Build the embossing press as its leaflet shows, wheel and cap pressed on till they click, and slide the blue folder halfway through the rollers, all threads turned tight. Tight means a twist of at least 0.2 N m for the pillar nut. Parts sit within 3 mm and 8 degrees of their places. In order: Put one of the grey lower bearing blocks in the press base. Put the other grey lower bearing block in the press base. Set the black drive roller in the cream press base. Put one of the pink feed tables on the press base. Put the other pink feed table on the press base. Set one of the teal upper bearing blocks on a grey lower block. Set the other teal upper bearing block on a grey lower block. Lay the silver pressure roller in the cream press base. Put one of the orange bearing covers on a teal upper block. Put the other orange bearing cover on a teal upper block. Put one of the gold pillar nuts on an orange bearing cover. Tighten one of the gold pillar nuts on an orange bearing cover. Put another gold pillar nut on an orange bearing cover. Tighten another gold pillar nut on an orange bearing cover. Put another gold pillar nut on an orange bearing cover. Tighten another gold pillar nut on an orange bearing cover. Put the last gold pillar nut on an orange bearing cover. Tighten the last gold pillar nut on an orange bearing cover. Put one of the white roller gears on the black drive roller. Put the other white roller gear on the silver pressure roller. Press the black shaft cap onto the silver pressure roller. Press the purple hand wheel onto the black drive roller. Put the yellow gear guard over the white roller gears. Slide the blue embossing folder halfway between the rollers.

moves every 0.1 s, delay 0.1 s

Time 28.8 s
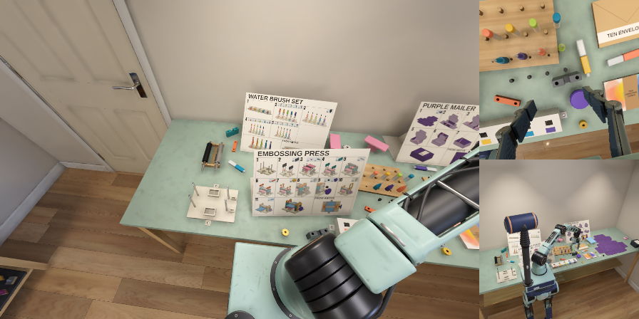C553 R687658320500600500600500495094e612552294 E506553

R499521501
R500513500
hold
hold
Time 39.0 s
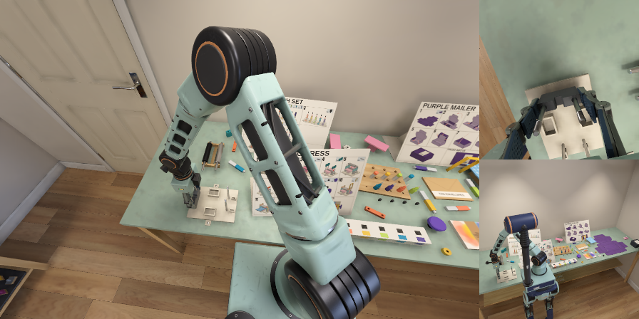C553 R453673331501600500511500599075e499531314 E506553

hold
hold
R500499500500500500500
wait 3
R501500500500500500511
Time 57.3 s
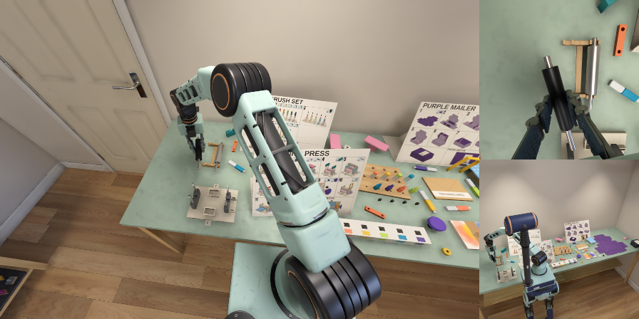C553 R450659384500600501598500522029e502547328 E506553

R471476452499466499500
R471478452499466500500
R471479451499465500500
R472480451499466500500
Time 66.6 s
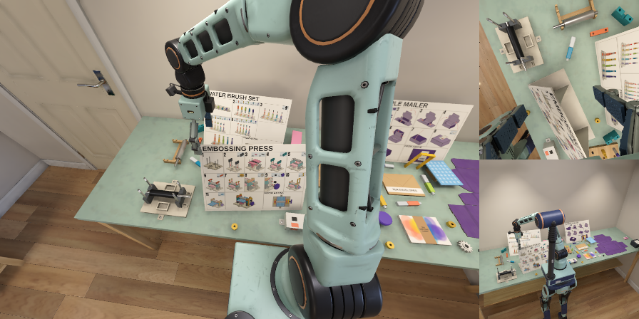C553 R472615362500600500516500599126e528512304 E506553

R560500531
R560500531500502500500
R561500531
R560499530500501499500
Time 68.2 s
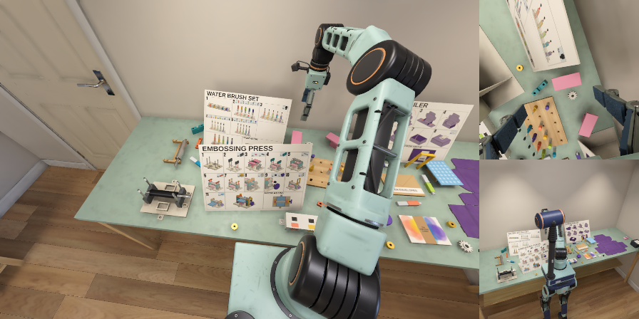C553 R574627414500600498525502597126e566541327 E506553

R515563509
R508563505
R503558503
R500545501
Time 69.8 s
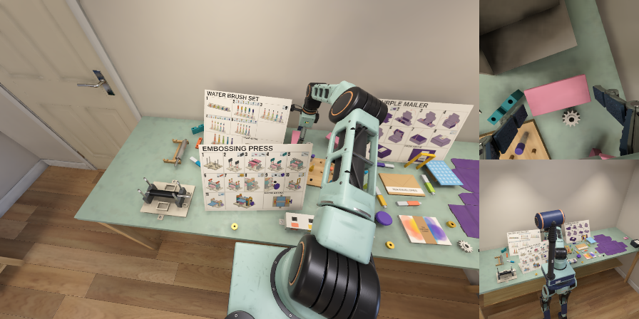C553 R580675417500600501527499596126e571568337 E506553

hold
R500500500500500500475
hold
hold
hold
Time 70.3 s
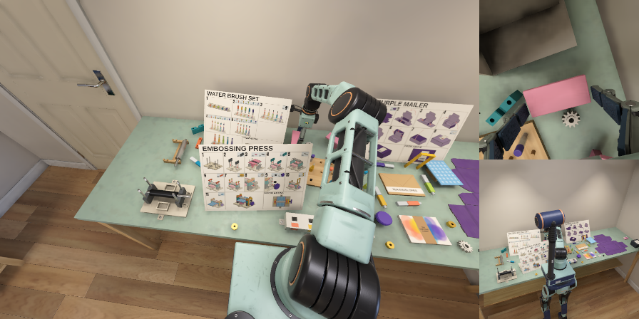C553 R580675418501600501527499596115e571569337 E506553

hold
hold
R500498500
R500488500500500500490
R500475500
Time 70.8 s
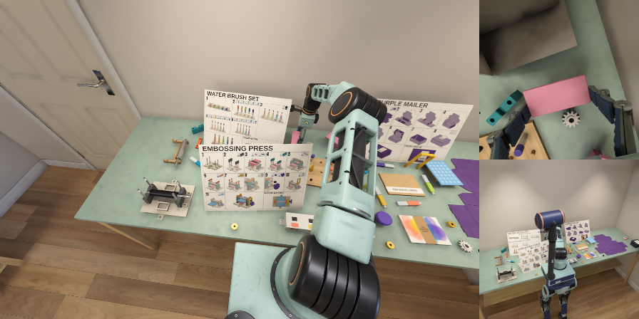C553 R580674417501600501526499596109e571568337 E506553

R500458500
R499444499
R497436498499499501500
R495434497499498501500
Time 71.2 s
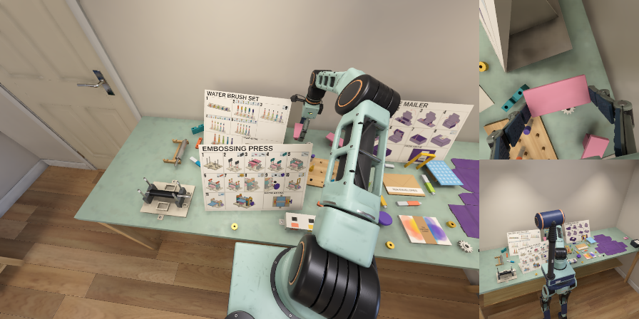C553 R580657417501600501526498596109e571558334 E506553

R492434497499497500500
R487434495500496500500e494472488
R480436492500494500500
R474440488499492500500
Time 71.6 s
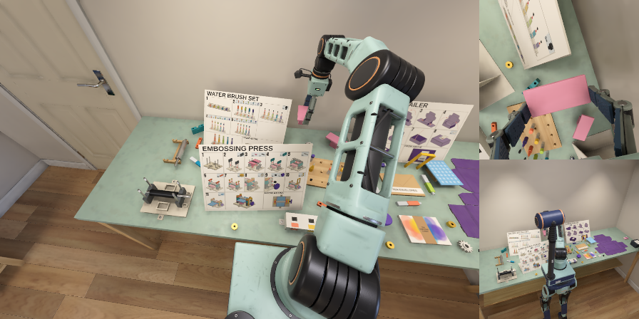C553 R576628416500600501522499598109e568544328 E506553

R462449484499489500500
R452460480499486501500
R445476476499483500500
R440490474499481500500
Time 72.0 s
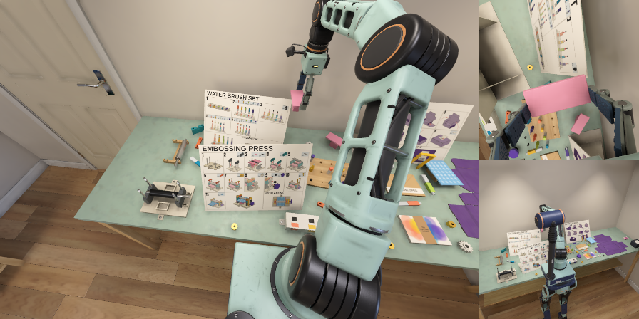C553 R557604408500600501502499600109e560526318 E506553

R438498473499481501500
R437499473499481501500
R437500473499481501500
R438500473499480500500
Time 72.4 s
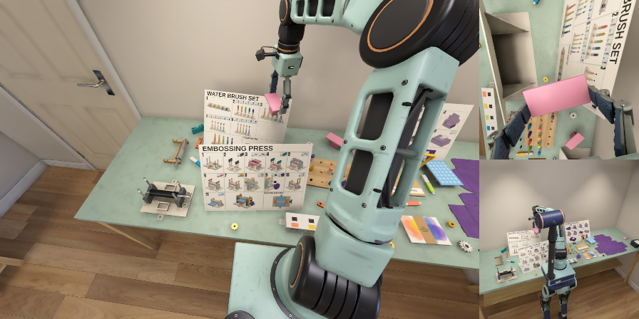C553 R533603397500600501477499597109e554519312 E506553

R438500473500480500500
R437499473500481501500e485494496
R437500473499481501500
R438500474499481501500
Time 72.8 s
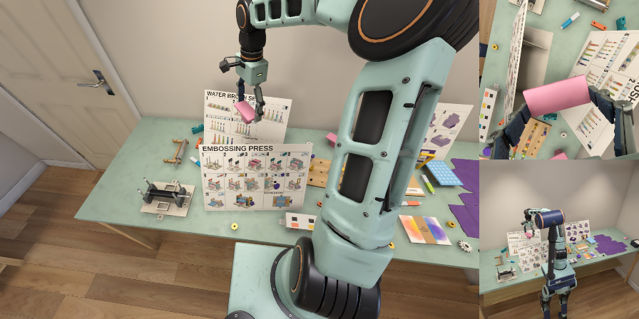C553 R506603385501600501449499586109e546515308 E506553

R437500473500481501500
R438500473500481500500
R438500473500481500500
R436500473499480501500
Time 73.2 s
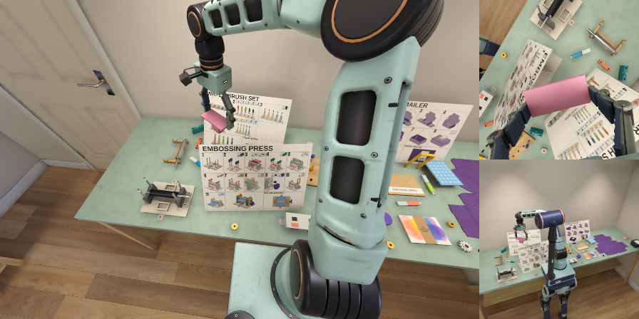C553 R479603373501600501426500567109e537515309 E506553

R438500473500481501500
R438501473500481501500
R440509474500481501500
R441519475500482501500
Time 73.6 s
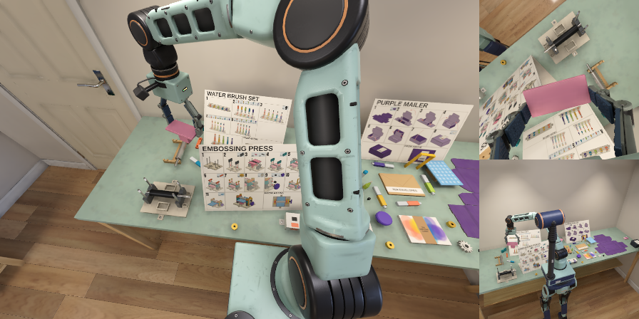C553 R451603361500600500410500543109e524520313 E506553

R450534479500485501500
R460548483500488501500
R472558488500491501500
R481564492501493501500e482528515
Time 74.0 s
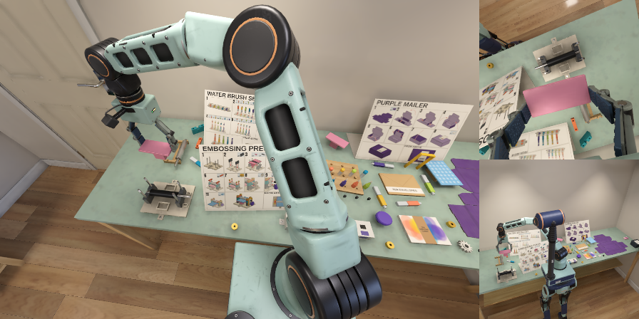C553 R429617351501600500402501520109e508530318 E506553

R488566495501496501500
R493566498500498501500
R497561499
R500553500
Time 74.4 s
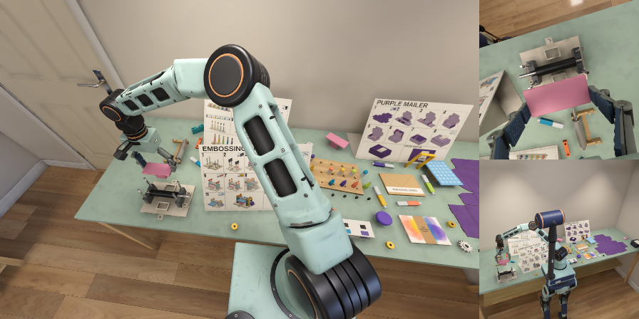C553 R422649348501600499401501512109e499546325 E506553

R501540500
R501526501
R501512501
R501504500
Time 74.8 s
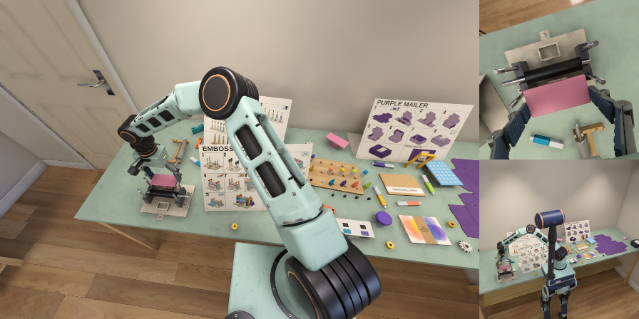C553 R422665348500600500401500512109e496552327 E506553

hold
hold
hold
R499502501501499500500
R498504502
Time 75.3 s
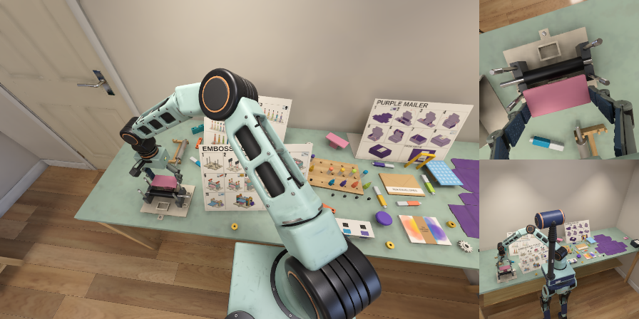C553 R422665348500600500401500512109e496552327 E506553

R498504503501499499500
R499504502
R500504500
R500504500
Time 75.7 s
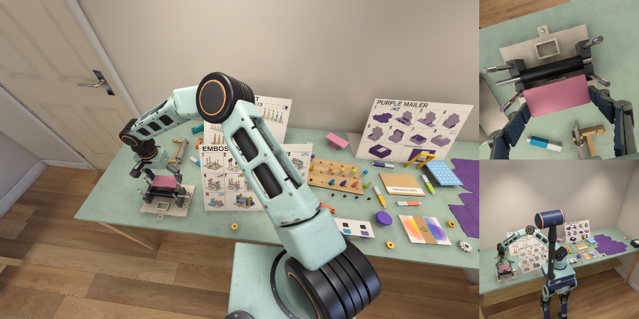C553 R421667349501600501401501511109e495554327 E506553

R500505500
R500506500
R500506500
R500505500
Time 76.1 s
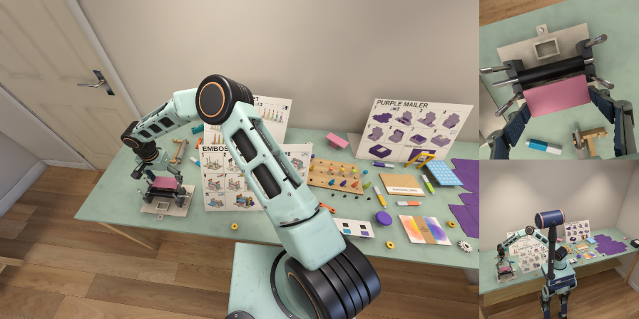C553 R421669349501600501401500511109e494555327 E506553

R500505500
R500504500
hold
hold
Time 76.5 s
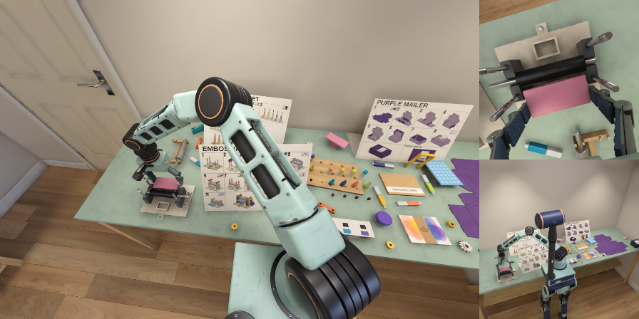C553 R421671349501600501401500511109e494556328 E506553

R500500500500500500511
hold
hold
R500500500
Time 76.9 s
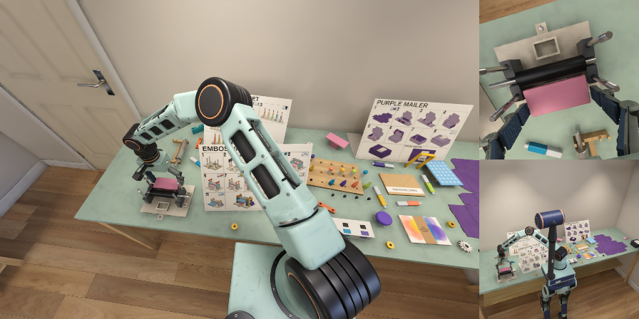C553 R421671349501600501401500511120e494556328 E506553

hold
hold
R500488500500500500506
R500474500
R501457500
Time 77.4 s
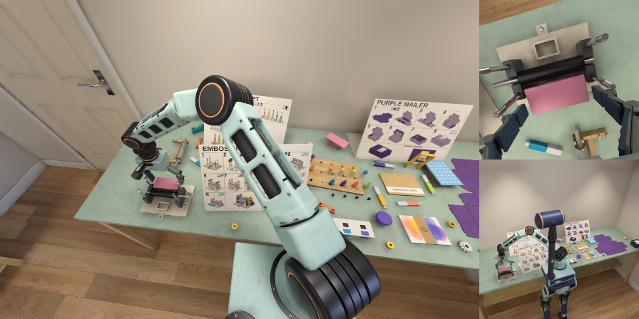C553 R421668349500600501401500511126e494555327 E506553

R502445500
R503437501500502500500
R505434501500503500500e516471490
R509433502500505499500
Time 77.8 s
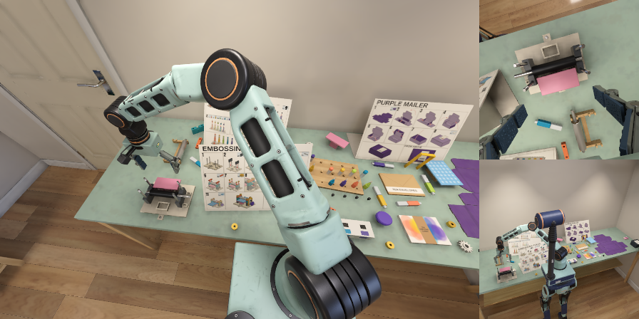C553 R422643349500600502401500513126e499542323 E506553

R514434504499508499500
R522437507500512499500
R532443510500517499500
R543454513501523499500
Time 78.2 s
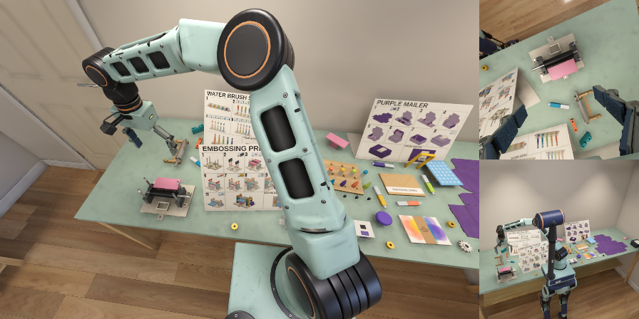C553 R430615351501600503404500527126e508529317 E506553

R553467516501528499500
R560482518501532499500
R564493520502534499500
R565499520502535499500
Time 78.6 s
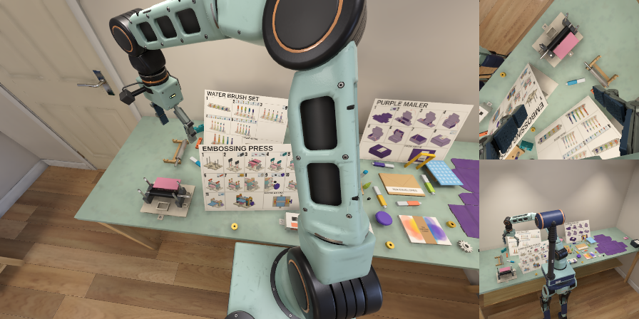C553 R454603358503600504425499566126e522516308 E506553

R565499519502535500500
R564499519503534500500
R565500519503534499500
R565500519503534500500
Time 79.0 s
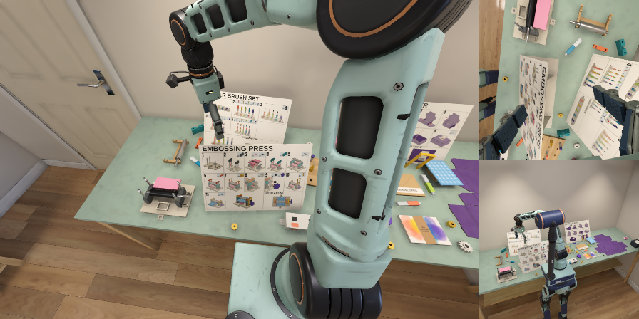C553 R486602368506600507475495597126e534508297 E506553

R564500519503533500500
R564500519504533500500
R564500519504534500500
R563500519504534501500
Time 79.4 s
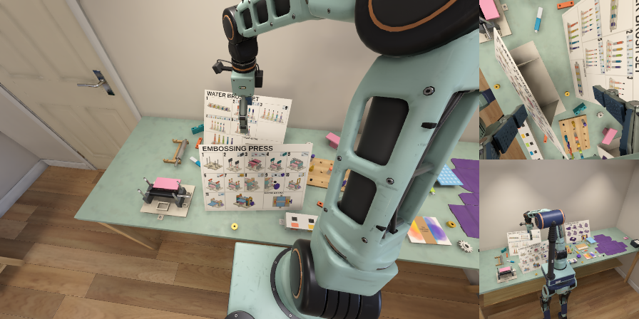C553 R510602375508599509520490598126e539506294 E506553

R563499519505533501500
R563499519505533501500
R564500519505534501500e516503505
R564500519506533501500
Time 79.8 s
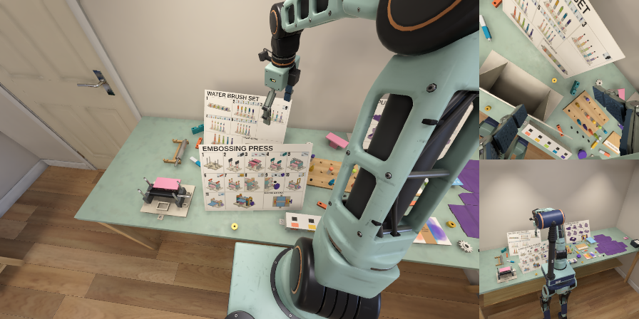C553 R538602384510599510566486574126e544506294 E506553

R565500519506533502500
R564499519506533502500
R564500519506533502500
R564500519507533502500
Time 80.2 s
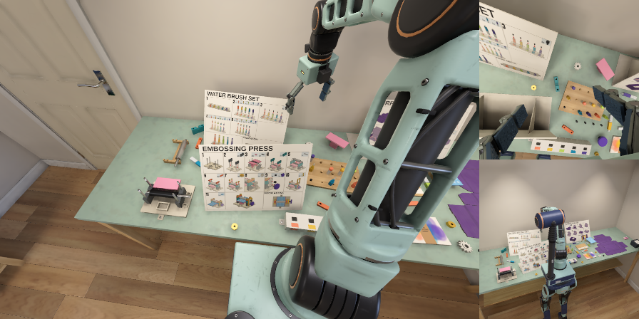C553 R566602393513598512594484531126e551509298 E506553

R564500518507533502500
R564500518507533503500
R563502519508533503500
R563507519508533503500
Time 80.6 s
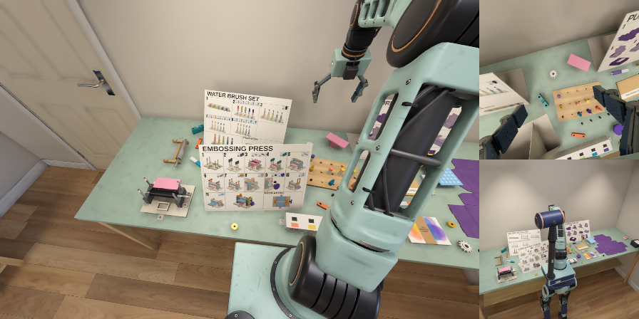C553 R595602401515598515597489479126e559516306 E506553

R560515519507531503500
R554531517507527502500
R545546514506523501500
R531556510505516501500
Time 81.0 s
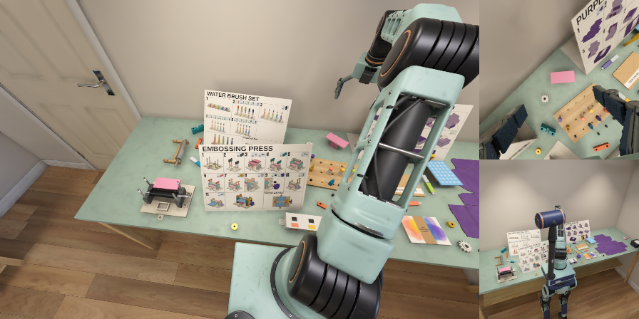C553 R620613408517597516578497437126e569530317 E506553

R519563507504510500500
R508567504502504500500
R502568501501501500500
R500567501
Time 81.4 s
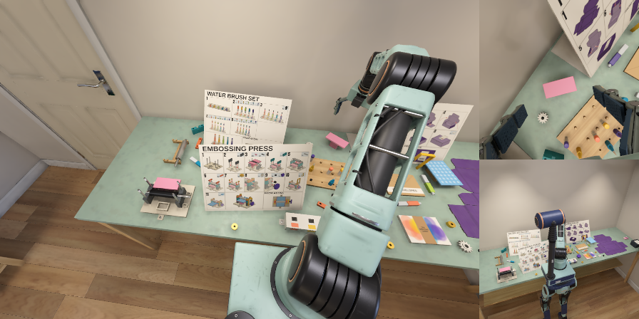C553 R628640411518597517568500427126e575543325 E506553

R498561501
R498547502
R500531502
R500514502
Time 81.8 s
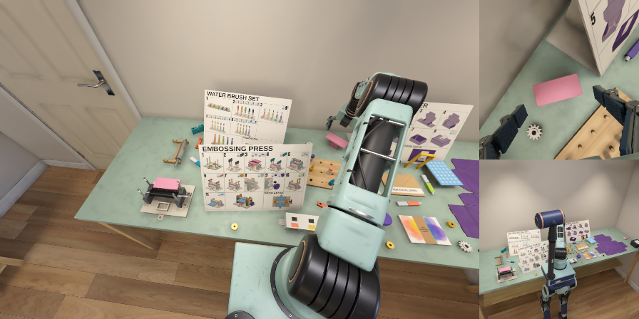C553 R628663411518597518568500427126e578555330 E506553

hold
hold
hold
hold
hold
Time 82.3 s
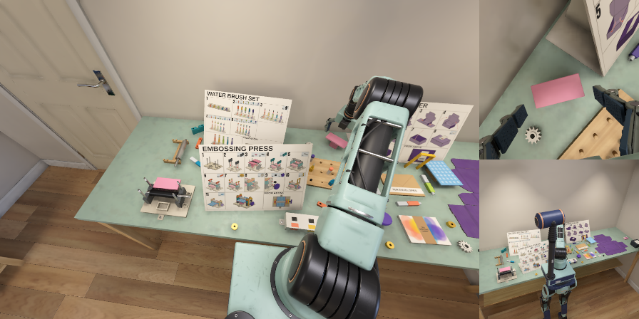C553 R628665412518597518568501427126e578557330 E506553

R499511501500499499500
R499521503
R501524504
R503518503
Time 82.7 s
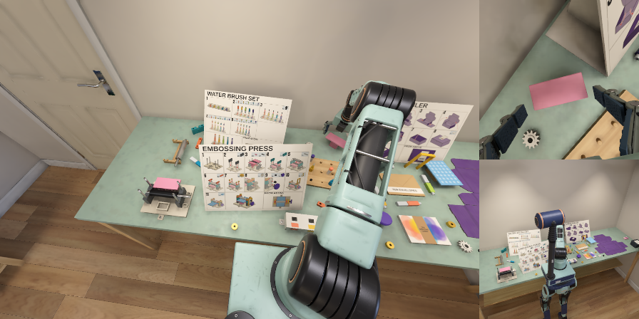C553 R628672413519597518569500428126e578562332 E506553

R502510501
hold
hold
hold
R500500500500500500475
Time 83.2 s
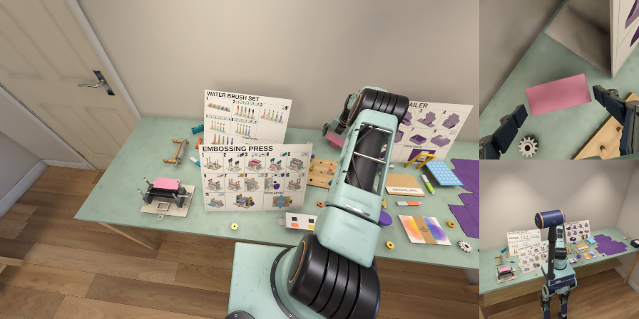C553 R628675413519596518569500428126e579565333 E506553

hold
hold
hold
hold
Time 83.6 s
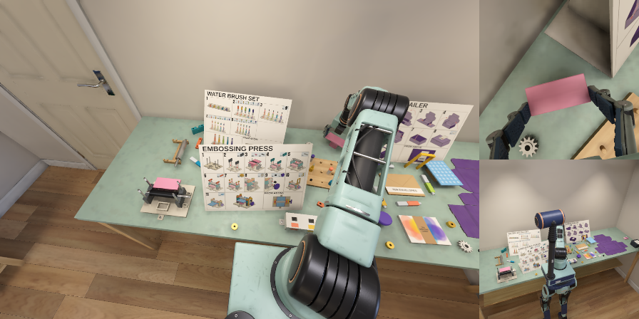C553 R628675413519596518569500428109e579565333 E506553

hold
R500494500
R500483500
R500466500
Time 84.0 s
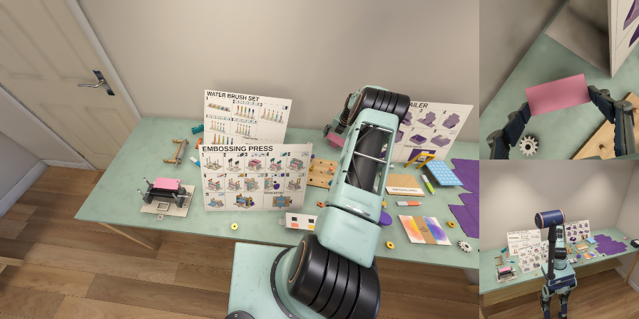C553 R628672413519596518569500428109e578562332 E506553

R500451500
R498440499e498468488
R496435498
R494434497499499500500
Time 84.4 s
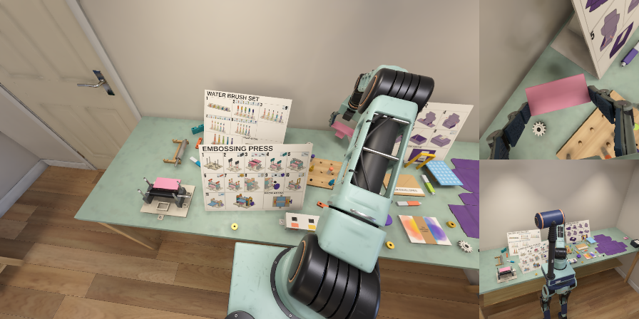C553 R628647413519596519569500428109e576548327 E506553

R490434496
R484435494499499501500
R478438491499498501500
R470443487500497500500
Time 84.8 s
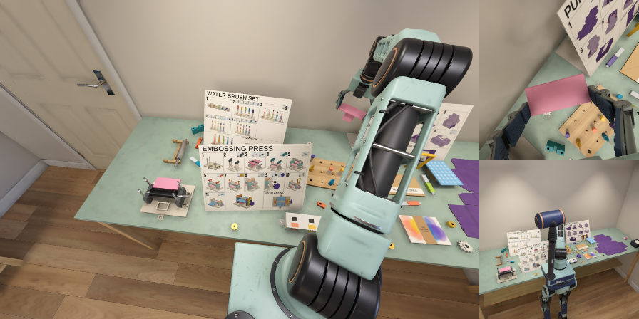C553 R622622411519597518570500429109e572537322 E506553

R460451482500496500500
R450466478499495501500
R443482476498495501500
R439493474498495501500
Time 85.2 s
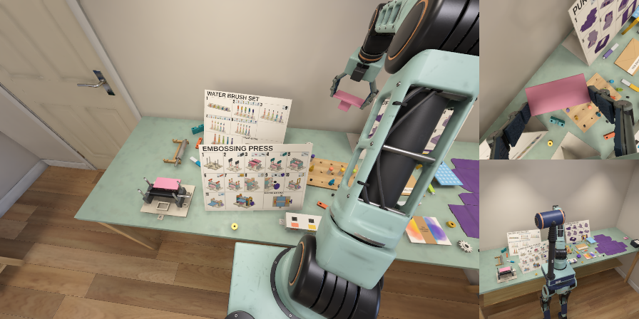C553 R600603401517596520576500435109e559516306 E506553

R437498473499494501500
R437500472499494501500
R437501472499494501500
R437500473499494501500
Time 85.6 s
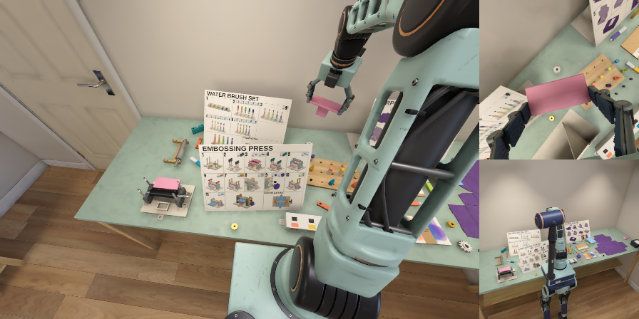C553 R577602390515597521580500441109e550508296 E506553

R437500473499494501500
R438500473499494501500
R437500473498494501500
R437500473499494501500
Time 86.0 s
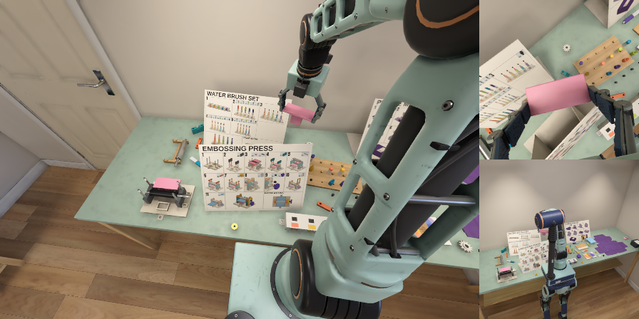C553 R549602378513597522586500448109e541502283 E506553

R437500474499494501500
R438500474499494501500
R438500474499495501500
R438500473499494501500
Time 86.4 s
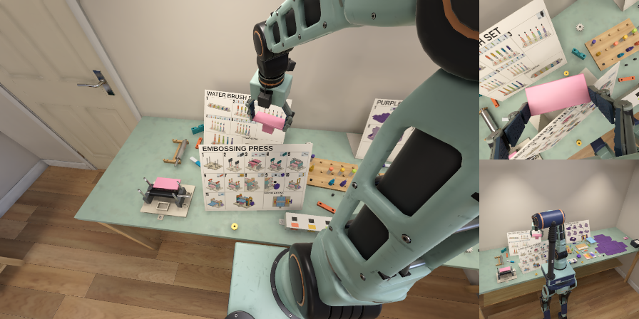C553 R522602366511597522590500456109e536499274 E506553

R438500472500494501500
R438500473500494501500
R438500473499494500500
R437501474499494500500
